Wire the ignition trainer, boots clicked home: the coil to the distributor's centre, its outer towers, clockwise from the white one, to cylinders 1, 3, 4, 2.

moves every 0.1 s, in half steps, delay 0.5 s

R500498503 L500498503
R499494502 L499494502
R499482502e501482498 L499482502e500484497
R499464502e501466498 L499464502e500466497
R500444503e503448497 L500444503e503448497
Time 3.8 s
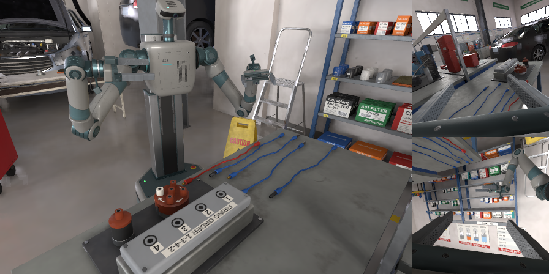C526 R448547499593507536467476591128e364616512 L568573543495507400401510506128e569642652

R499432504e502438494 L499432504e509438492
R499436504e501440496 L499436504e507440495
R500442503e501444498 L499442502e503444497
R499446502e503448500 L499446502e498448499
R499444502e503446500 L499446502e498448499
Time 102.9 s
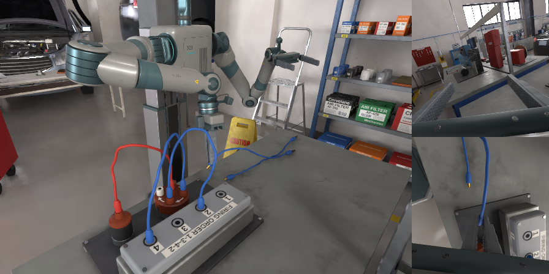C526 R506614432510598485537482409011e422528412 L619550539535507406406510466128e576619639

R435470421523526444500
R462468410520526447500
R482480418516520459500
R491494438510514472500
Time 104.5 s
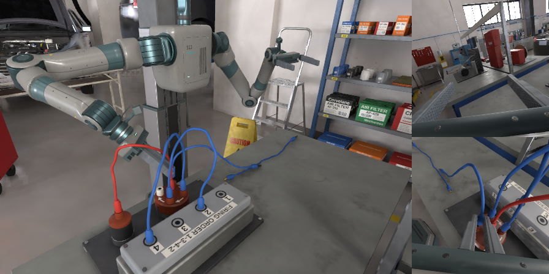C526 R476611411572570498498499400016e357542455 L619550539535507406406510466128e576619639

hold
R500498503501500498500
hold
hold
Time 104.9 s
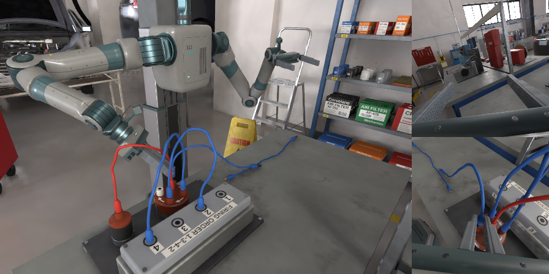C526 R476611411572570498498499400016e357542455 L619550539535507407407510466128e576619639

R499498502
R497502503498500496500
R496506505499500494500
R496510505499500494500
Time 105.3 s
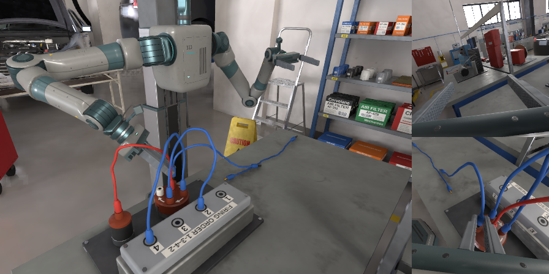C526 R477611411572570498498500400017e357542454 L619550539535507407407510466128e576619639

R496512505
R497512503
R499512502
R500512503
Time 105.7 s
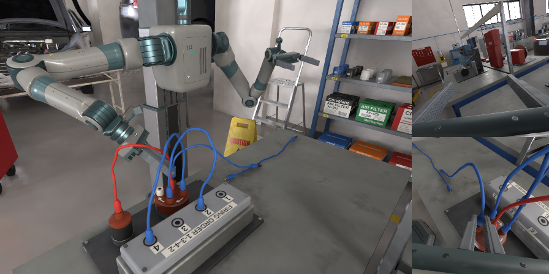C526 R477611411572569498498500400017e357542454 L619550539535507407407510466128e576619639

R499512502
R499514502
R499516502
R499516502
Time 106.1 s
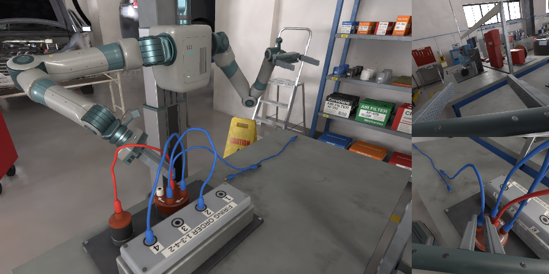C526 R476613411574567498498500400017e357543455 L619550539535507406407510466128e576619639

R499520502
R499522502
R499526502
R499524502
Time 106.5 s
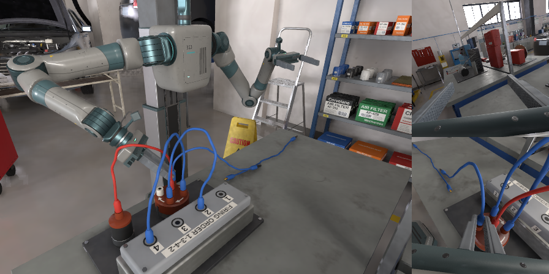C526 R476615411574567498498500400017e357543455 L619550539535507406407510466128e576619639

R499528502
R500500500500500500500
hold
hold
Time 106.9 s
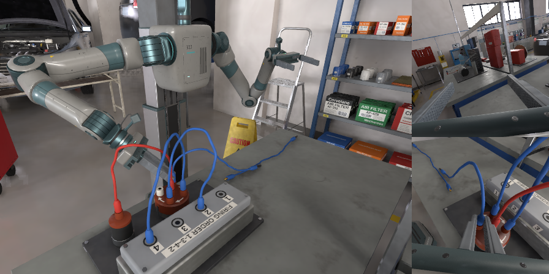C526 R476617411575566498498499400017e358543454 L619550539535507406406510466128e576619639

hold
hold
R499498502500500500500
hold
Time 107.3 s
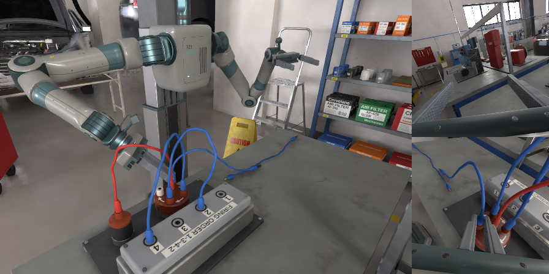C526 R476617411576565498498499400017e357544455 L619550540535507406407510466128e576619639

hold
hold
hold
hold
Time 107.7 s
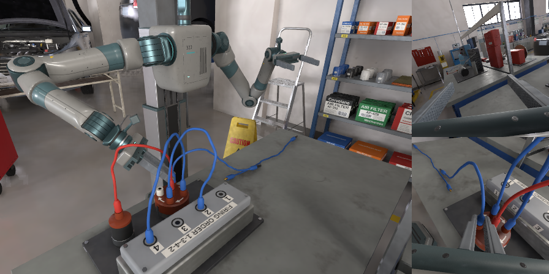C526 R476617411575566498498500400017e357544455 L619550539535507406407510466128e576619639

hold
hold
R499498502500500500510
R499498502500500500509
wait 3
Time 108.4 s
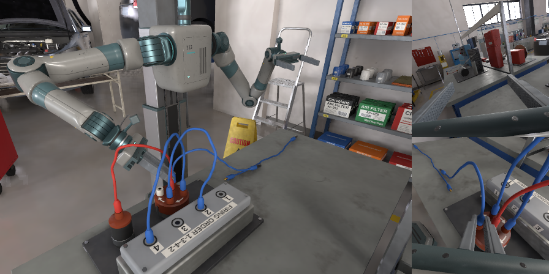C526 R476617411575566499498500400017e357544455 L619550539535507407407510466128e576619639

R489488504499500507500
R472476503499500520500
R452460502499500533500
R436448502500502541500
R439436505507510536500
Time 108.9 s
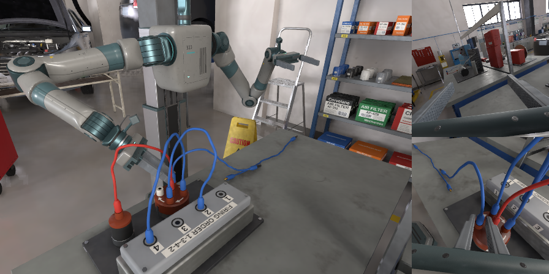C526 R476617411575566499498500400026e357544455 L619550539535507406407510466128e576619639

R453428511515522525500
R479412522526536516500e498490506
R504396537534546512500e506490492
R528384548538554513500e517492473
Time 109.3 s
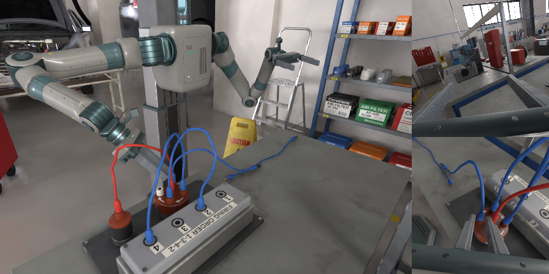C526 R471613411567574499498500400026e356541456 L619550539535507407407510466128e576619639

R544384557541556513500
R566404562541558513500
R588432566542558511500
R605472567541558510500
